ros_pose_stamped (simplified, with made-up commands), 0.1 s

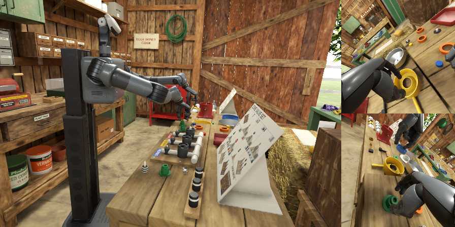R 531 180 55, 0 -1 -100, 81 58 0, 38, tips 17 20 123, 26 74 125, 6 74 125, -13 40 67. L 610 357 129, -1 1 -100, -98 18 1, 16, tips 17 -24 123, 26 -69 124, 6 -44 75, -13 -40 66. Base. Camera 412 -1170 431, 2 97 -25, 100 -1 4
right_pose: {position: {x: 0.5312, y: 0.1798, z: 0.0554}, orientation: {x: 0.457, y: 0.890, z: -0.002, w: 0.002}}
right_gripper: {position: 0.0382}
right_thumb: {thumb_x: 0.0167, thumb_y: 0.0195, thumb_z: 0.1232}
right_index: {index_x: 0.0260, index_y: 0.0743, index_z: 0.1245}
right_middle: {middle_x: 0.0056, middle_y: 0.0742, middle_z: 0.1246}
right_ring: {ring_x: -0.0131, ring_y: 0.0402, ring_z: 0.0669}
left_pose: {position: {x: 0.6099, y: 0.3572, z: 0.1286}, orientation: {x: 0.642, y: -0.767, z: -0.008, w: 0.001}}
left_gripper: {position: 0.0161}
left_thumb: {thumb_x: 0.0169, thumb_y: -0.0237, thumb_z: 0.1235}
left_index: {index_x: 0.0255, index_y: -0.0688, index_z: 0.1244}
left_middle: {middle_x: 0.0056, middle_y: -0.0437, middle_z: 0.0747}
left_ring: {ring_x: -0.0131, ring_y: -0.0403, ring_z: 0.0664}
base: {forward: 0.0000, left: 0.0000, turn_left: 0.000}

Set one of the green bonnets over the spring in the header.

right_pose: {position: {x: 0.5310, y: 0.1790, z: 0.0549}, orientation: {x: 0.456, y: 0.890, z: 0.002, w: 0.001}}
right_gripper: {position: 0.0380}
right_thumb: {thumb_x: 0.0168, thumb_y: 0.0191, thumb_z: 0.1231}
right_index: {index_x: 0.0260, index_y: 0.0746, index_z: 0.1245}
right_middle: {middle_x: 0.0056, middle_y: 0.0737, middle_z: 0.1251}
right_ring: {ring_x: -0.0131, ring_y: 0.0403, ring_z: 0.0667}
left_pose: {position: {x: 0.6096, y: 0.3565, z: 0.1288}, orientation: {x: 0.642, y: -0.767, z: -0.008, w: 0.001}}
left_thumb: {thumb_x: 0.0170, thumb_y: -0.0236, thumb_z: 0.1235}
left_index: {index_x: 0.0261, index_y: -0.0688, index_z: 0.1244}
left_middle: {middle_x: 0.0056, middle_y: -0.0435, middle_z: 0.0744}
left_ring: {ring_x: -0.0132, ring_y: -0.0402, ring_z: 0.0661}
